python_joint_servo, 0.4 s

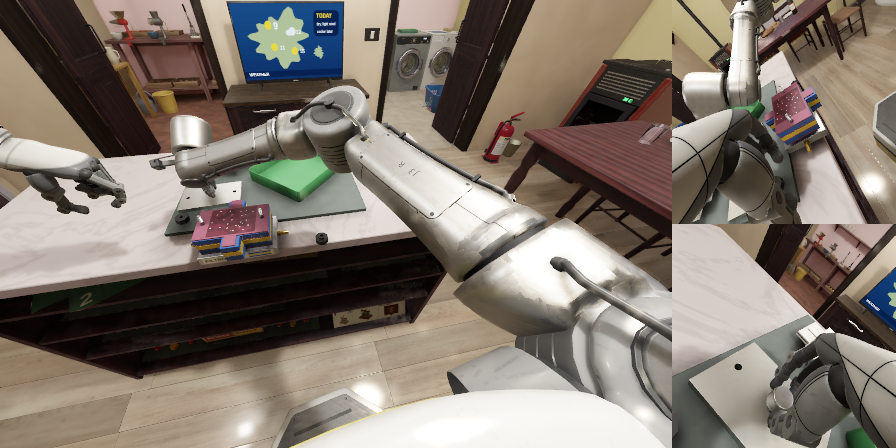R joints 99 12 -98 63 70 -52 75, 781 165 44, 1 3 -100, 98 20 2, 23, tips 15 30 133, 30 71 136, 4 68 135, -11 47 60. L joints 76 79 -58 97 129 -76 -53, 605 319 158, 0 -1 -100, -3 100 -1, 24, tips 15 -23 122, 17 -78 123, 7 -47 80, -11 -44 72. Torso joints 626. Base. Head -19 46. Camera 132 -23 466, 66 -22 -72, -32 -95 0
right.servo_j([1.726, 0.201, -1.702, 1.098, 1.221, -0.910, 1.302])
right.gripper.move(0.023)
right.move_thumb(0.015, 0.030, 0.133)
right.move_index(0.030, 0.071, 0.136)
right.move_middle(0.004, 0.068, 0.135)
right.move_ring(-0.011, 0.047, 0.060)
left.servo_j([1.327, 1.370, -1.016, 1.694, 2.250, -1.335, -0.917])
left.gripper.move(0.024)
left.move_thumb(0.015, -0.023, 0.122)
left.move_index(0.017, -0.078, 0.123)
left.move_middle(0.007, -0.047, 0.080)
left.move_ring(-0.011, -0.044, 0.072)
torso.move(0.626)
base.move(0.000, 0.000, 0.000)
head.move(-0.325, 0.798)

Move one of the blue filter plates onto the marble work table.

right.servo_j([1.724, 0.201, -1.703, 1.100, 1.222, -0.910, 1.302])
right.gripper.move(0.042)
right.move_thumb(0.013, 0.021, 0.134)
right.move_index(0.027, 0.080, 0.136)
right.move_middle(0.006, 0.080, 0.135)
right.move_ring(-0.011, 0.044, 0.070)
left.servo_j([1.327, 1.371, -1.016, 1.695, 2.250, -1.335, -0.916])
left.move_ring(-0.011, -0.043, 0.072)
head.move(-0.324, 0.798)
